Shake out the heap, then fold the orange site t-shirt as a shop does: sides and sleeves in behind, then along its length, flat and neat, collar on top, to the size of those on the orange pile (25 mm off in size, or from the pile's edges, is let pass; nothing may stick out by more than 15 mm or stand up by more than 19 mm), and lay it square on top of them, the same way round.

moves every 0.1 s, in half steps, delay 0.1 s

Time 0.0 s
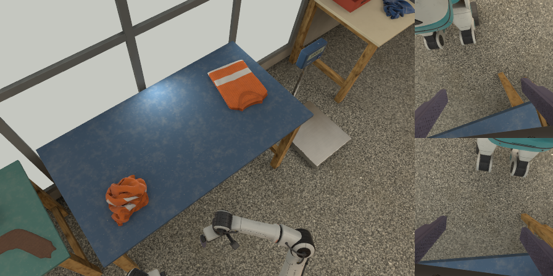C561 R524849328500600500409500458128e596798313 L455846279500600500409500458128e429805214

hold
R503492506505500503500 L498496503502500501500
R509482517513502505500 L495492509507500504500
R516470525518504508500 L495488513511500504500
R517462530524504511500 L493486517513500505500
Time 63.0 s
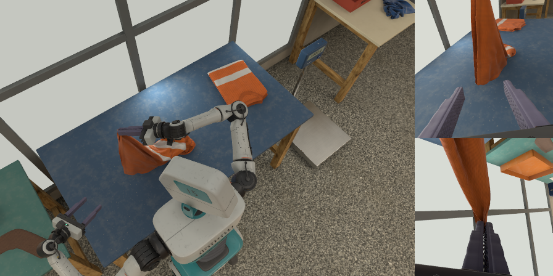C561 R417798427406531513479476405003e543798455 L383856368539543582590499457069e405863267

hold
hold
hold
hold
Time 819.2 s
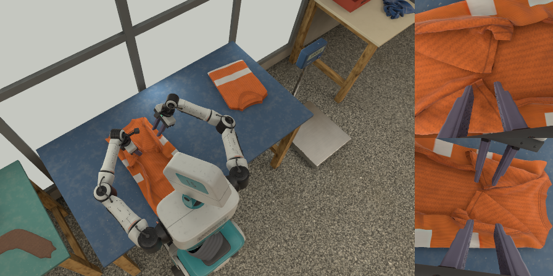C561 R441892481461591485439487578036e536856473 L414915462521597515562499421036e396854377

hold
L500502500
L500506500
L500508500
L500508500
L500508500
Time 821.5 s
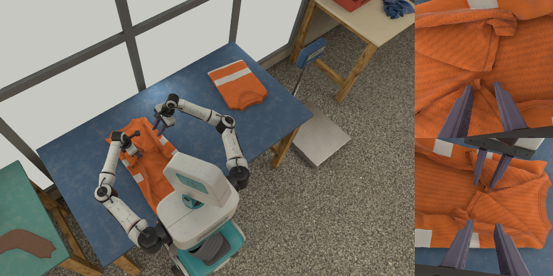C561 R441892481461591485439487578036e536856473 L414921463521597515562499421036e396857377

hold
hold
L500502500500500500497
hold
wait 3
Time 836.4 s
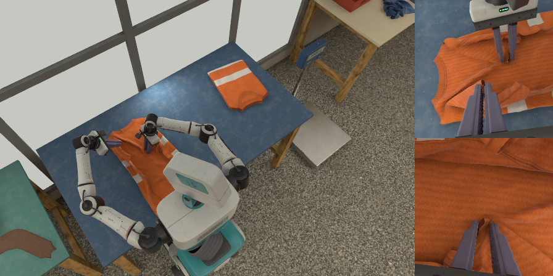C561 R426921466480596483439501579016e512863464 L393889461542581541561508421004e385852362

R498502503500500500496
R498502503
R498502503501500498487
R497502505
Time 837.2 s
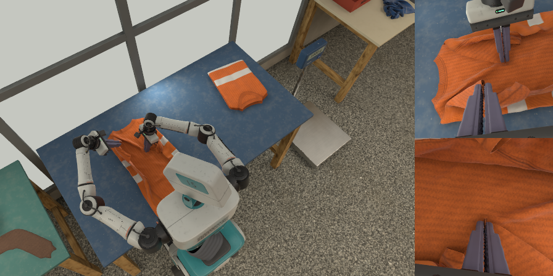C561 R424921468481597483439502579003e510862463 L393889461542581541561509421004e385852362

R498502503
hold
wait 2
R498496503499502502500
R496490503
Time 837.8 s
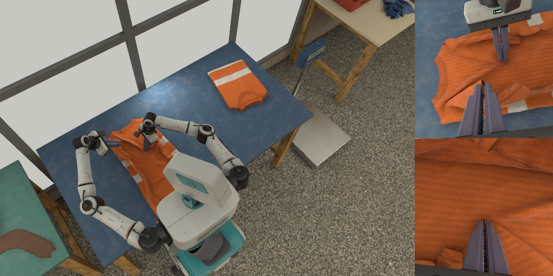C561 R424921468480597483439502579003e510862463 L393889461542581541561508421004e385852362

R495484504500502504500
R495482502500504504500
R495482502498504503500
R492480502498504503500
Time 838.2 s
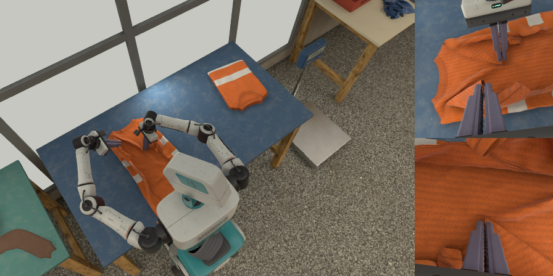C561 R423917469478596483441501581003e511861463 L393889461542581541561508421004e385852362

R490480501500506504500
R490480501500508504500
R486480501500510504500
R481480501499510506500
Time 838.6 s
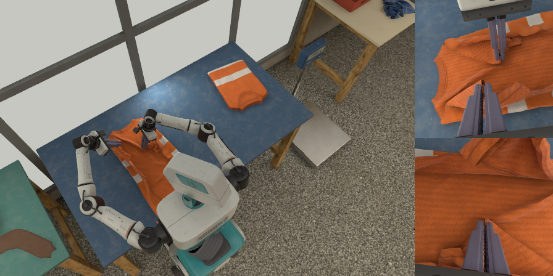C561 R420913469473595484446499584003e511859464 L393889461542581541561508421004e385852362

R477480501501510507500
R475482500500512509500
R474486497498512508500
R475490500499512506500
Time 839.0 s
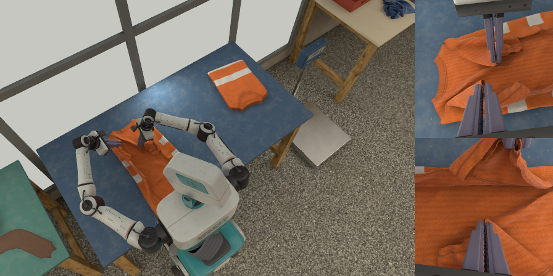C561 R415909469467593485453497588003e510858463 L393889461542581541561508421004e385852362

R475494500499512506500
R478498499499510506500
R479500500499510506500
R479502500500510504500
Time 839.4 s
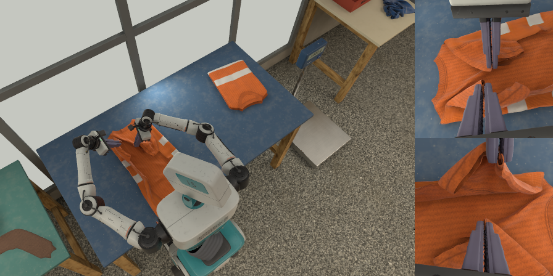C561 R410908469462592487461496592003e509859462 L393889461542581541561508421004e385852362

R481504501500510504500
R484504500500510504500
R484504500500508504500
R485506498501506503500
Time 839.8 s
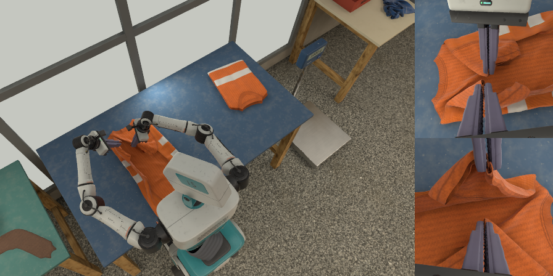C561 R406909469458590490467495594003e507859461 L393889461542581541561508421004e385852362

R487508499501506503500
R488506500501506503500
hold
R498502499499502502500
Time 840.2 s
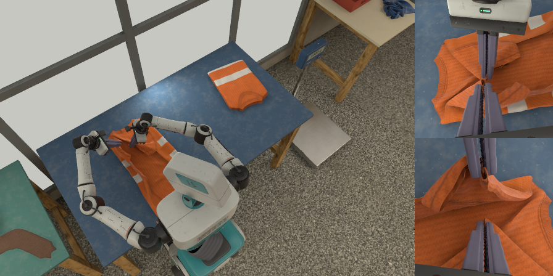C561 R404910469457590492471495595003e506860461 L393889461542581541561508421004e385852362

hold
hold
hold
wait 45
R494500499
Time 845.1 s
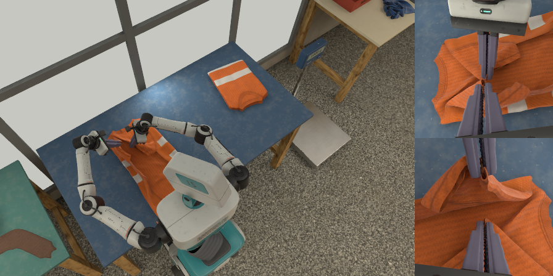C561 R404910469456589492471495596003e507861461 L393889461542581541561508421004e385852362

R490502497
R487504495500502500500
R486506497
R485508494
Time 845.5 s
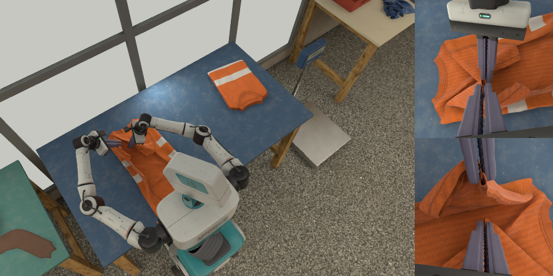C561 R401911468456589492472495596003e504860459 L393889461542581541561508421004e385852362

R487510495501502503500
R487512495
R489512496
R490512497499500502500
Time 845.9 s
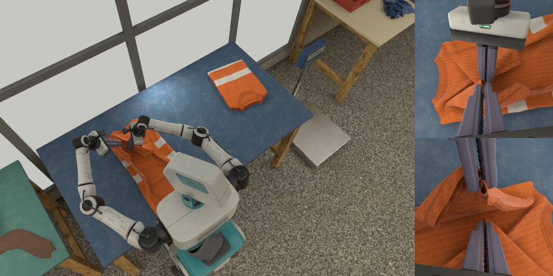C561 R399914467455589492472495596003e502861457 L393889461542581541561508421004e385852362

R492512498
R495512497
R497510498
R498506499
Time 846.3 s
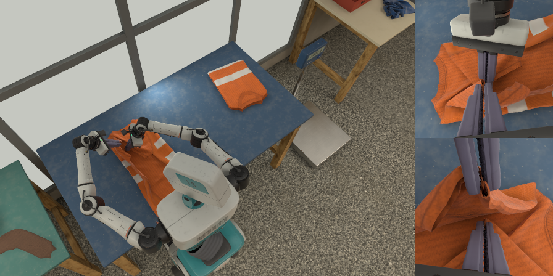C561 R397916467454589492473495596003e502862457 L393889461542581541561508421004e385852362

hold
hold
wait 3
R497504501499500502500
R497508501
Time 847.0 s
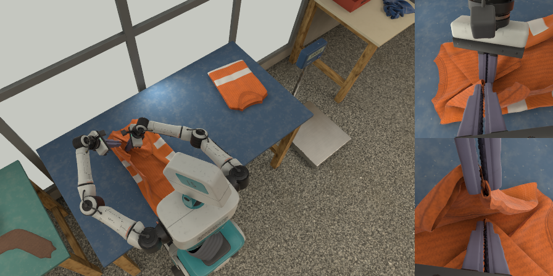C561 R397917467454588492472495596003e501863456 L393889461542581541561508421004e385852362

R498510499
R499508497502500501513
hold
hold
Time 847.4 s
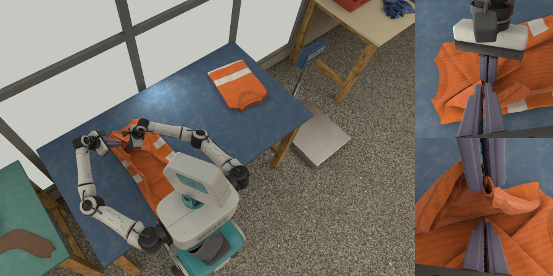C561 R397918466453588492472494596007e502864456 L393889461542581541561508421004e385852362

R499500502
R500500500499500502510
hold
R502500497498500499510
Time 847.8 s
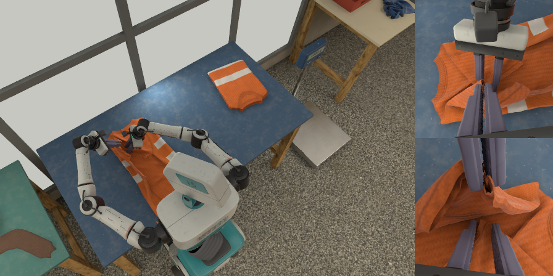C561 R397918466453588492472494596026e502864457 L393889461542581541561508421004e385852362

R502500492
R502500488
R504500489
R503500490
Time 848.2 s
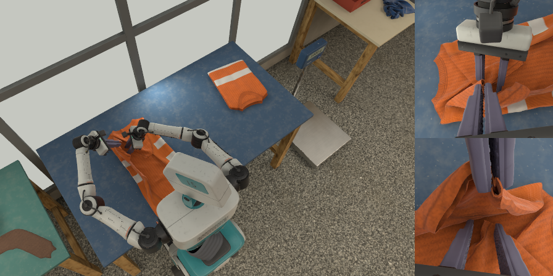C561 R397918464453588491472495596036e503864457 L393889461542581541561508421004e385852362

R502500492
hold
R501500498
hold
hold
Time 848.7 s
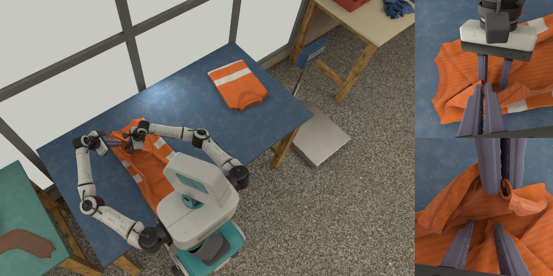C561 R398918463453588491472495596036e503865457 L393889461542581541561508421004e385852362

hold
R500496500
R500492500502500501500
R500488500
R502486501
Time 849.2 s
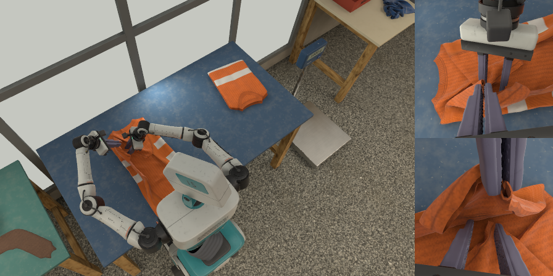C561 R398917463453588492472494596036e504864458 L393889461542581541561508421004e385852362

R502484501
R502484501
R503484499503502499500
R504484500
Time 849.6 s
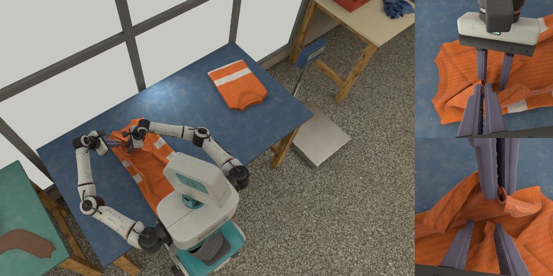C561 R398913463453588493473494596036e504862459 L393889461542581541561508421004e385852362

R505484503 L500498500
R505482503
R507480504502496501500
R510478506503494502500 L500500500500498500500
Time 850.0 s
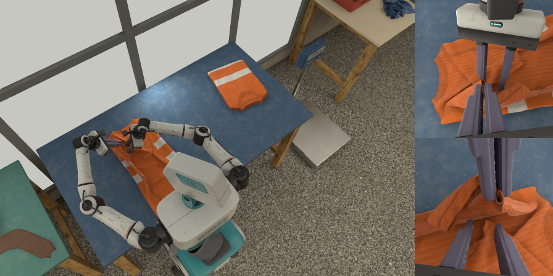C561 R400909464453588493472492596036e505861460 L393889461542581541561508421004e385851363

R517478510503494499500 L502500501
R526478515503492499500 L502500501499498502500
R532478520503492499500 L503500504499498502500
R537478523503492499500 L504500505500496500500
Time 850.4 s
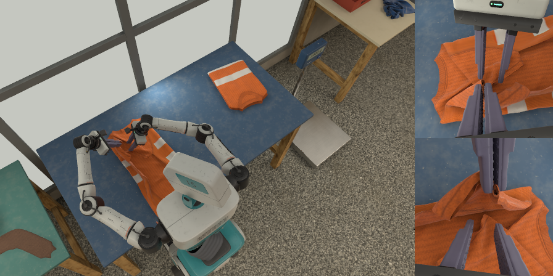C561 R405904467453588493467490594036e510859463 L393889461541581542562508422004e385851362

R541476525503492502500 L504500505
R546478528503492502500 L503500504500498500500
R548480529503490499500 L506500506499498502500
R546480528503490499500 L508500507499498502500
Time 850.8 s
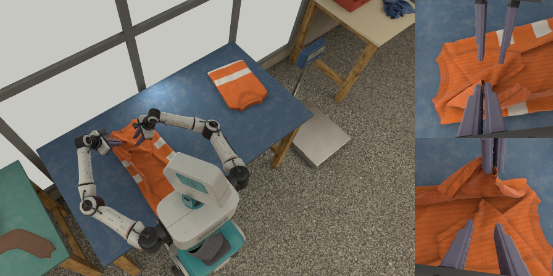C561 R415899473453588492461487591036e519858468 L394889462540581542564508424004e385851363

R545480525503492499500 L508500507499496502500
R544484524503492499500 L508500507499494502500
R540486522503490499500 L509502509499492502500
R540486522503490502500 L509506512499490502500
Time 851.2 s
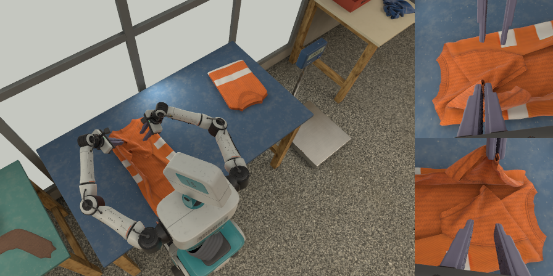C561 R424896478454588491455485588036e527857471 L396889464537582543567509426004e385851363

R540486522503492502500 L513508514499488502500
R539488520503492499500 L516510516496488503500
R538488519503492499500 L516512516496488503500
R538488519502492501500 L517512519498488503500
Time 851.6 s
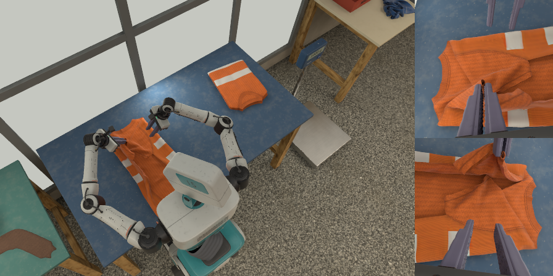C561 R433893483453588491450482585036e534856473 L399891467532584545573508433004e386851364

R537490521502492501500 L517514519498490503500
R535492520502492501500 L521514521497490501500
R534494517503492499500 L521514519497490501500
R532494516503492499500 L520514518499492502500
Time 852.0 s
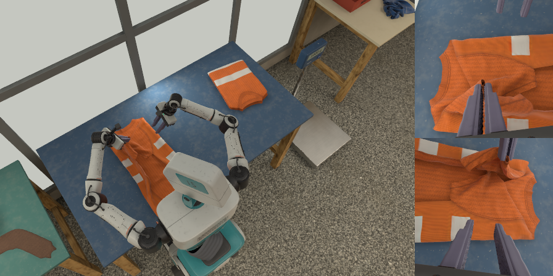C561 R441891487453588489445480581036e541856474 L403894471527585545578508438004e388852367

R531492515502494501500 L518512517499492502500
R529494514502494501500 L516512516499492502500
R524496514 L515512515499492502500
R519496511500496500500 L515510513499494502500
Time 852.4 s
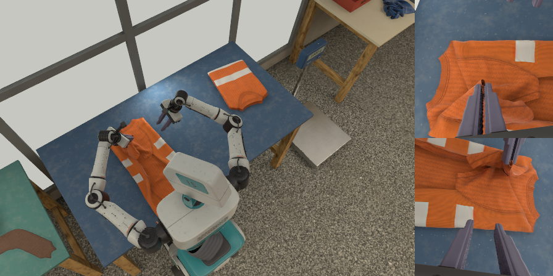C561 R447889490453588489441479578036e546855474 L407897475523586546582509443004e389852370

R513498505500496500500 L509506509
hold
hold
hold
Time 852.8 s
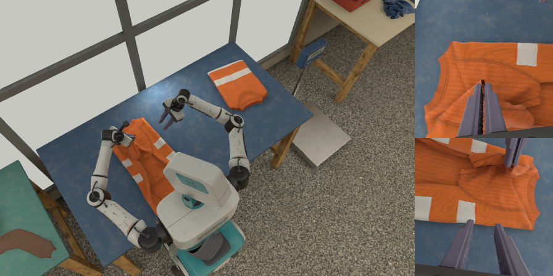C561 R449889491453588488440479577036e547855474 L408898476522586546582509444004e390852371

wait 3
L503504502498498499500
L506508506
L509510508499498502500
L509512509499496502500
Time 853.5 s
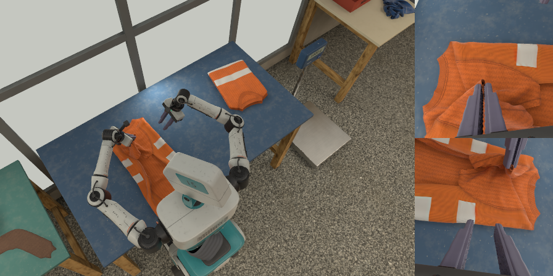C561 R449889491454588488440479577036e547855474 L409899477521586546583509445004e391852372

L510512510500496500500
L512514511498496499500
L513516510498496499500
L512516511499496502500
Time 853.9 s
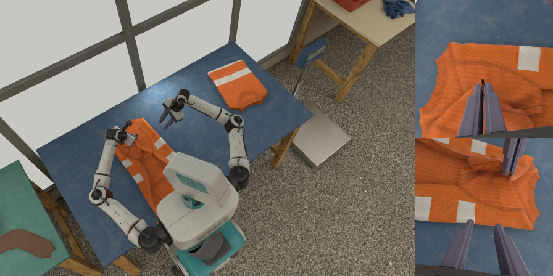C561 R449889491454588488440479577036e547855474 L412901479520587545584508447004e393853375

L512516511499494502500
L514518512
L512520511500496500500
L510518510498496499500
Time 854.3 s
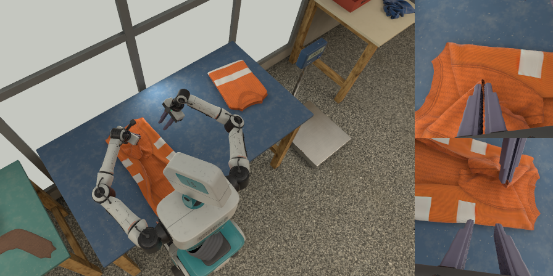C561 R449889491454588488440479577036e547855474 L415905482518587545586508450004e395855377

L511516509
L511518509498498499500
L511518509
L511516509500498500500
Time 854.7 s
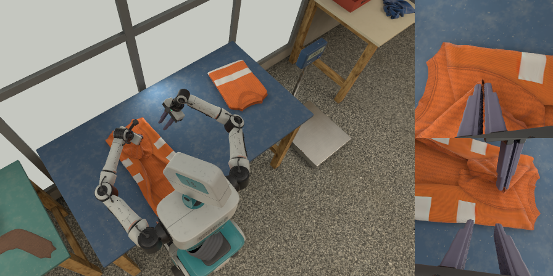C561 R449889491454588488440479577036e547855474 L417909484518588544587507452004e398856379

L508516507
L506516506498498499500
L506514506
L507510504500498500500
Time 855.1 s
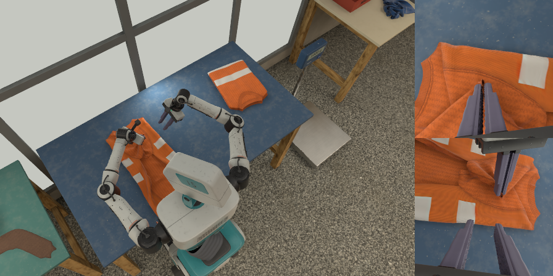C561 R449889491454588488440479577036e547855474 L419913485517588544588506453004e400857381

hold
hold
L499500502
hold
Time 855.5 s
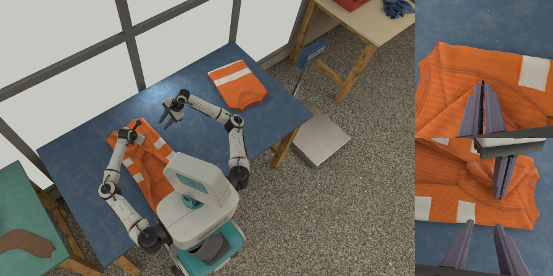C561 R449889491454588488440479577036e547855474 L419914485517588544588506453004e400858381

hold
L503500504
L505500507
L506500510499498502500
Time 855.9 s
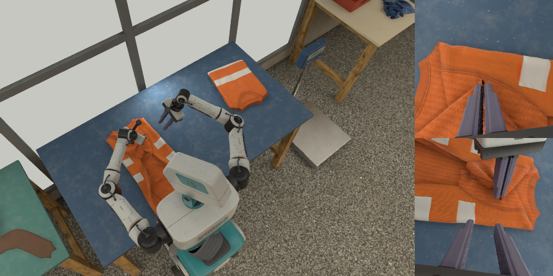C561 R449889491454588488440479577036e547855474 L420914486517588544588506453004e401858382

L507500513
L505502512500498500500
L506504510500498500500
L505506507500498500500
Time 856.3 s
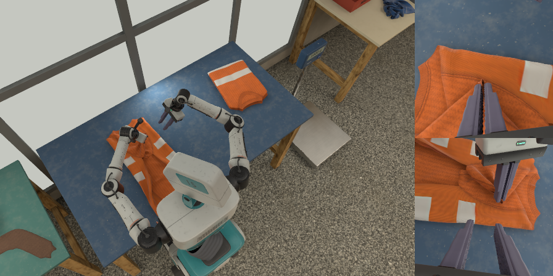C561 R449889491454588488440479577036e547855474 L421914489516588544589507455004e403857384

L503506506
L503506506500498500500
L504506505
hold
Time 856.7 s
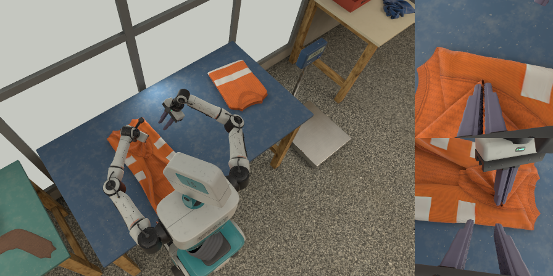C561 R449889491454588488440479577036e547855474 L422916490515588544589507456004e405858385

hold
hold
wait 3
L498494499502498501500
L498488499
